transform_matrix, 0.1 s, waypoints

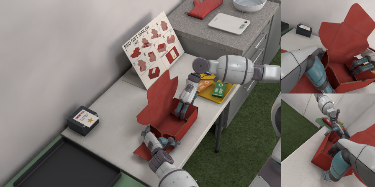R 607 -111 38, 10 11 -99, 1 99 11, 64, tips 21 17 153, 30 103 155, 6 100 154. L 618 85 37, 0 -83 -55, -100 0 0, 119, tips 21 24 145, 30 -140 146, 6 -137 150. Base. Camera 22 942 1338, 46 -55 -69, -81 -58 -8
right matrix: -0.995 0.010 0.098 0.607 0.020 0.994 0.106 -0.111 -0.096 0.107 -0.990 0.038; gripper: 0.064; thumb: 0.021 0.017 0.153; index: 0.030 0.103 0.155; middle: 0.006 0.100 0.154
left matrix: 0.001 -1.000 0.004 0.618 -0.550 -0.003 -0.835 0.085 0.835 -0.001 -0.550 0.037; gripper: 0.119; thumb: 0.021 0.024 0.145; index: 0.030 -0.140 0.146; middle: 0.006 -0.137 0.150
base: 0.000 0.000 0.000

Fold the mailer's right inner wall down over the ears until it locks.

right matrix: -0.988 0.010 0.154 0.607 0.039 0.981 0.190 -0.107 -0.149 0.193 -0.970 0.042; gripper: 0.063; index: 0.030 0.100 0.155; middle: 0.006 0.099 0.154
left matrix: 0.009 -1.000 0.005 0.618 -0.546 -0.009 -0.838 0.085 0.838 0.005 -0.546 0.037; thumb: 0.020 0.022 0.146; index: 0.031 -0.137 0.148
